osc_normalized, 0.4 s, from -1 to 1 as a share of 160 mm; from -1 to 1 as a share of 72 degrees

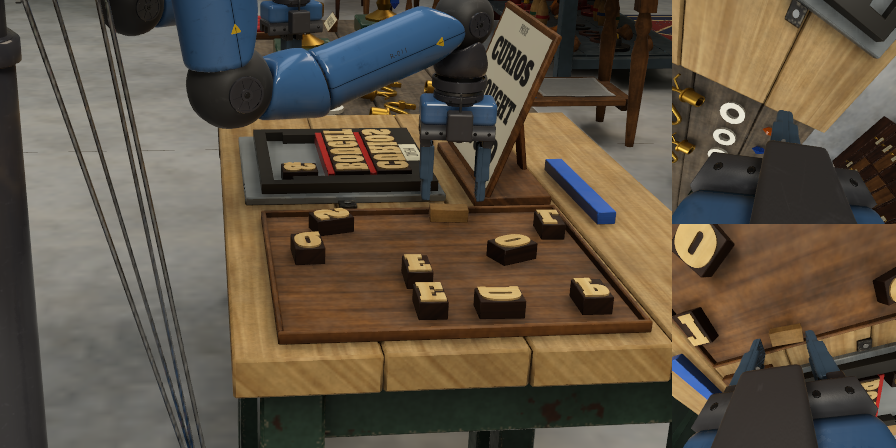R 440 -232 49, 0 1 -100, -84 54 0, 60. L 495 299 81, 0 0 -100, -99 13 0, 0. Base. Camera -422 -1330 536, 49 79 -36, 85 -52 2

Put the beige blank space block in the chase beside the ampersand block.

[0.001, 0.033, -0.124, 0.000, 0.002, 0.012, 0.11, 0.000, 0.000, 0.000, 0.000, 0.000, 0.000, 1.00, 0.000, 0.000, 0.000]
